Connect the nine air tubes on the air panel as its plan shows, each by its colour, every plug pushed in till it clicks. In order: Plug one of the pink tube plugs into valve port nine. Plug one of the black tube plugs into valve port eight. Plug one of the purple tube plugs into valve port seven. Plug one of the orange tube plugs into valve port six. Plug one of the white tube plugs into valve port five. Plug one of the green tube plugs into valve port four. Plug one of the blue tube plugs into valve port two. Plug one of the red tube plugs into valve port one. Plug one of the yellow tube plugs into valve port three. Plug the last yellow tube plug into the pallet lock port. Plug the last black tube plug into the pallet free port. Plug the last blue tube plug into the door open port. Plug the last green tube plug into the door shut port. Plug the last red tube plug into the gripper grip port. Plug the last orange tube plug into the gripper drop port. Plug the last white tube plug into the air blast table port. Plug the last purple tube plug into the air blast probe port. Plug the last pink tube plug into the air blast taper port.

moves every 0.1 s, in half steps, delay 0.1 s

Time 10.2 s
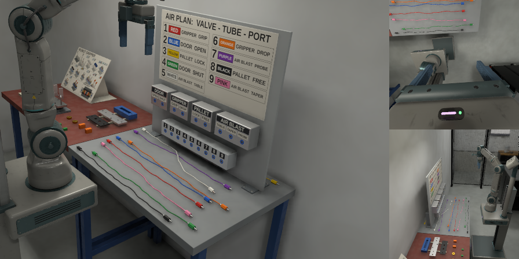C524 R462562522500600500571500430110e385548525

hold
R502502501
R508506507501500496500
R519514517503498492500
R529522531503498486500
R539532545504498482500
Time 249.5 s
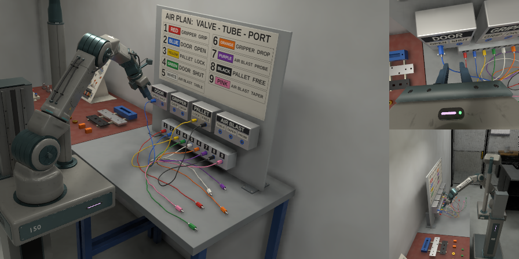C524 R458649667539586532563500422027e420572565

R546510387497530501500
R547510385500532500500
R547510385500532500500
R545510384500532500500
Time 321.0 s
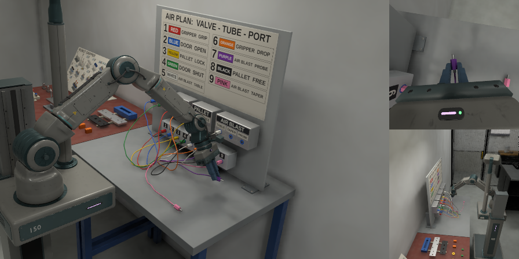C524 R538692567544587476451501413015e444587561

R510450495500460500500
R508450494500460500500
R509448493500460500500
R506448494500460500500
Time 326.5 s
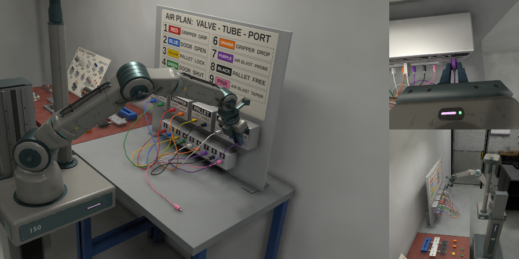C524 R558658580538586534567500426015e462585518

R494500498
hold
R494500498499500502500
hold
hold
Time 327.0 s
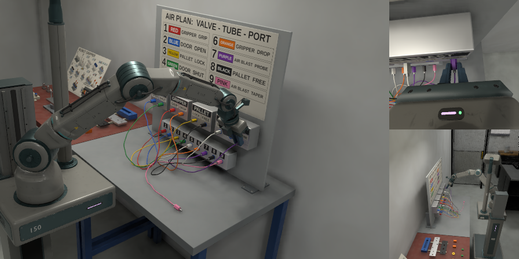C524 R558658580538586534567500426015e461584518

R498498499500500500500 B500500500
hold
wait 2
R498498499500500500511
hold
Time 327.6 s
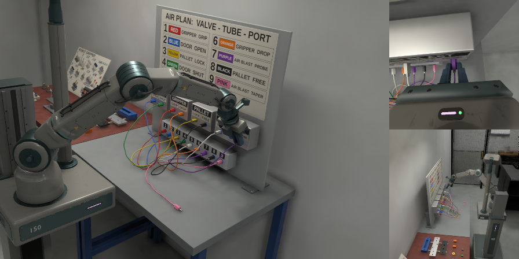C524 R558658580538586534567500426019e461584518

hold
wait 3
R491488490499498502500
R478476479
R459460465500506500500
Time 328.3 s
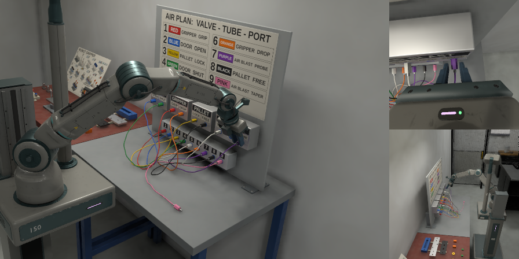C524 R557658579537586534567500426026e461584517

R446456456500514500500
R439466451500526500500
R441486452500534500500
R443502457502538501500
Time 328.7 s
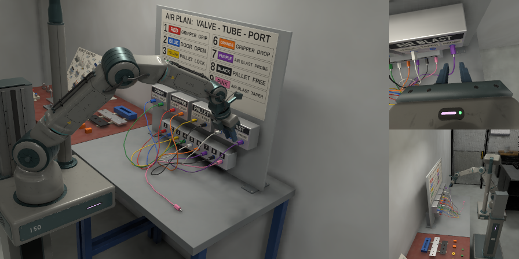C524 R547650571540586530560500420026e450572513

R446508460500538500500
R446514460500540500500
R445516462499540502500
R445516462499540502500
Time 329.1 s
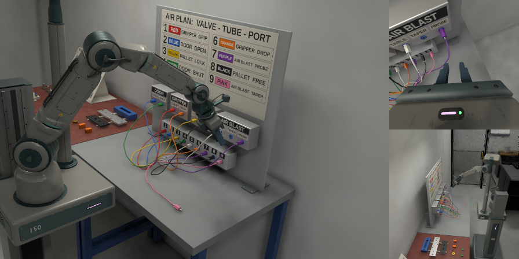C524 R536651563547586519537500407026e437562517

R445516462500538500500
R445520462500538500500
R447524463500540500500
R451530466499540502500
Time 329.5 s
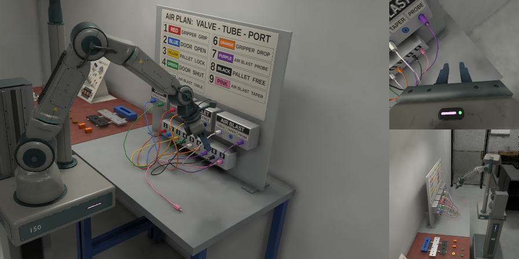C524 R525655556550586506511501401026e426557523

R452536466499540502500
R454542467500540500500
R457546470500540500500
R461550474500538500500
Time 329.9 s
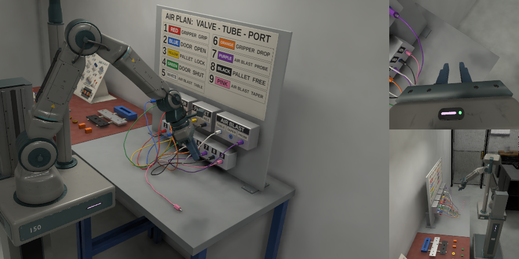C524 R515662549550587492483501401026e421556529

R464554475499540502500
R468556476500540500500
R471558479500540500500
R474560483500538500500
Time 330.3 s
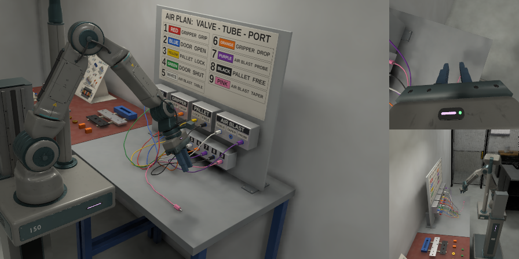C524 R508673544545587479457501410026e422559538

R479562486500538500500
R483568488500538500500
R484574490500534500500
R486572491499522502500
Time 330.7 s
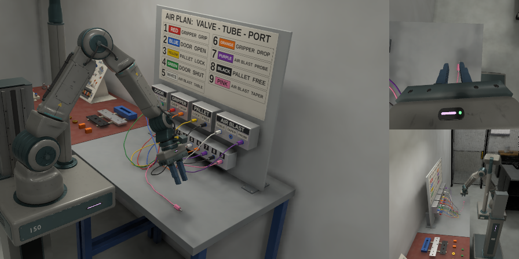C524 R503686541538587468434501424026e426566549

R488564492500512500500
R491548495
R492534497500502500500
R496516499
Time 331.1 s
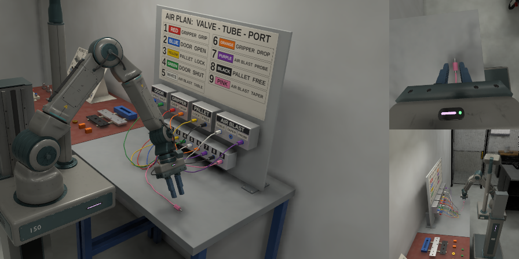C524 R501699539534587464426501432026e432574558

R499506497
hold
hold
hold
R500510500
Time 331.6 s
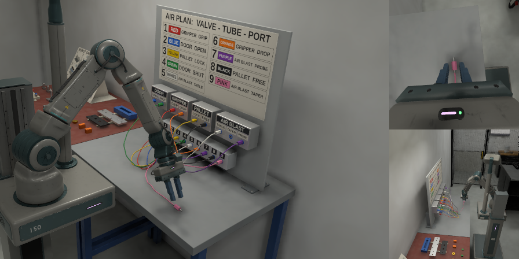C524 R501701539534587463426500433026e432576560

R499520502
R501532503
R501536503500502500500
R499534502
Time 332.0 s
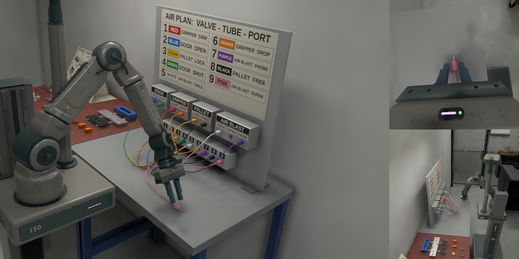C524 R501705540534587463426500433026e434578562

R499524502
R499514502
R500508500
R498508499
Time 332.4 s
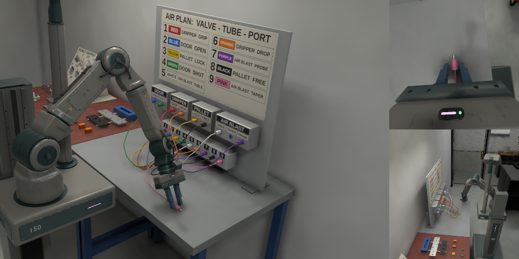C524 R501710540533587463425500433026e436583566

R498506499
R500504500
hold
hold
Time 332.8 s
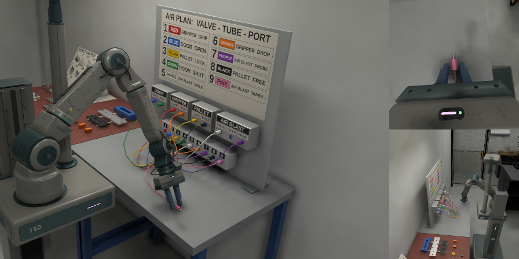C524 R501711540533587463426500433026e436584566

R500502500500500500474
hold
hold
hold
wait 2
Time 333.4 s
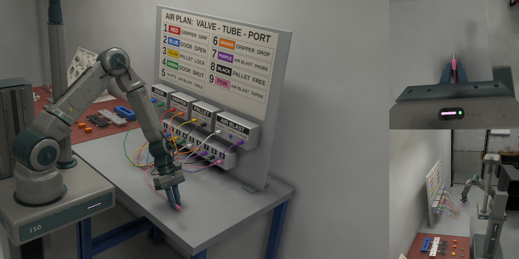C524 R501711540533587463426500433015e436584567

R500484500
R497462501500498500500
R497432501500494500500
R497414503500488500500
R501412504500476500500
